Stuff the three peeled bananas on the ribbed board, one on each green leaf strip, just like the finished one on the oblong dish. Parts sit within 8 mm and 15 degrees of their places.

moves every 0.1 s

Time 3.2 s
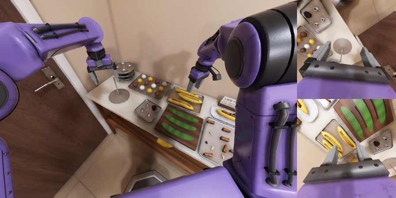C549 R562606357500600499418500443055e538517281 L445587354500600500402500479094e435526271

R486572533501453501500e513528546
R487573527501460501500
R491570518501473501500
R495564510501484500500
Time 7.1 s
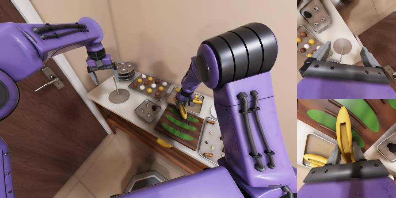C549 R552639349501600501401501488039e534526292 L445587354500600500402500479094e436526271

R489500467499555500500e499485481
R488499467499555500500e500486481
R488499466499554501500e502486481
R488499466500554500500e503486480
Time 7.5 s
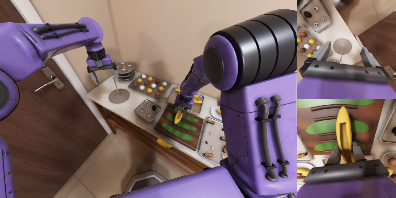C549 R548639339501600500411501546039e533522286 L445587354500600500402500479094e436526271

R489499466500555500500e502487480
R489499467500555500500e500488480
R489499467500555500500e502489480
R489499467500555500500e502489480
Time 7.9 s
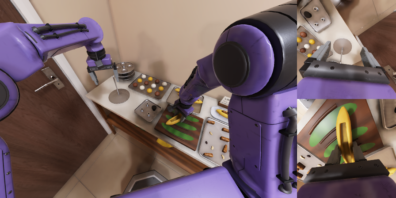C549 R545639329501600500452501588039e533518280 L445587354500600500402500479094e436526271

R489499467500554500500e501490479
R489499467500554501500e502490479
R489499467500554501500e502491479
R489499468500552500500e504492480
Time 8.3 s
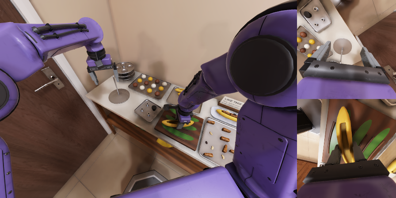C549 R541639318500600500509500600039e534515273 L445587354500600500402500479094e435526271

R490500471500548500500e504493482
R492501477500538500500e502495487
R494502484500527500500e502497492
R497501491500516500500
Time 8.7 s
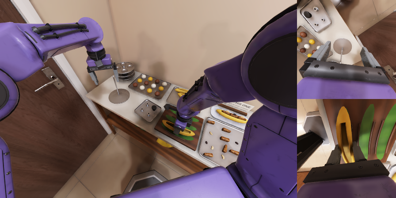C549 R538639311501600500548500588039e534513268 L445587354500600500402500479094e436526271

hold
hold
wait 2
R500505499
R500509499500500501500
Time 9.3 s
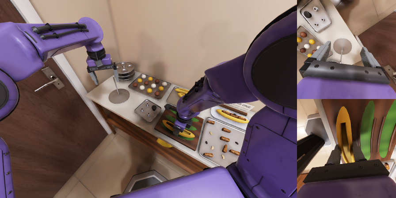C549 R538640311501600500552500585039e535512268 L445587354500600500402500479094e436526271

R500512499
R500512500
hold
R500505500500500500515
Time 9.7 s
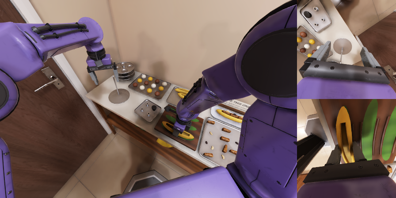C549 R538644310500600500552500585039e536514272 L445587354500600500402500479094e435526271

hold
hold
hold
hold
hold
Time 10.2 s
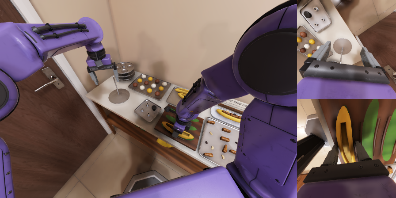C549 R538644310500600500552500585054e536514273 L445587354500600500402500479094e435526271

R500491500
R500483500
R500476500
R500476500e504491476
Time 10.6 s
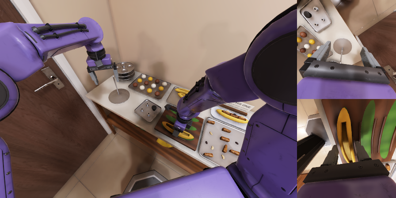C549 R538639310500600500552500585054e535512268 L445587354500600500402500479094e436526271

R502483503e508494486
R506491510500500500494e510497500
R514497524e511502516
R522499540e512506530
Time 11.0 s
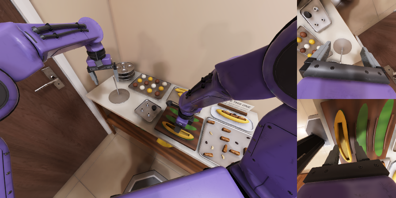C549 R541636314499600500552500585048e538511266 L445587354500600500402500479094e436526271

R531500555
R537500567
R542501573
R544501576
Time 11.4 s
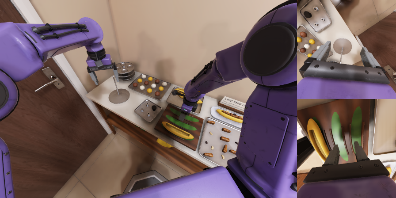C549 R552636334499600499552501585048e543515280 L445587354500600500402500479094e436526271

R544501577
R544500577
R544500577
R543501575
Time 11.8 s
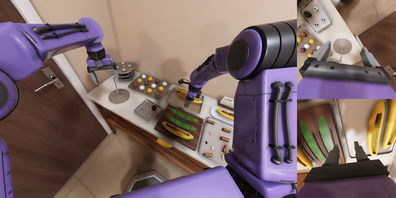C549 R566636358499600499552501586048e551524295 L445587354500600500402500479094e436526271

R538504566
R531507554
R521511537
R512512522
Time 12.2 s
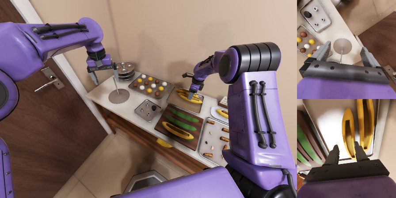C549 R575638375500600499552501586048e558536306 L445587354500600500402500479094e435526271

R504510510
hold
hold
hold
R500500500
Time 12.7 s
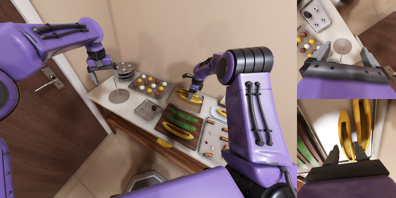C549 R576640376500600500552500586048e559540308 L445587354500600500402500479094e435526271

hold
R500501500500499500500
R501502499500498499500
R501507499
R501514499
R501518500
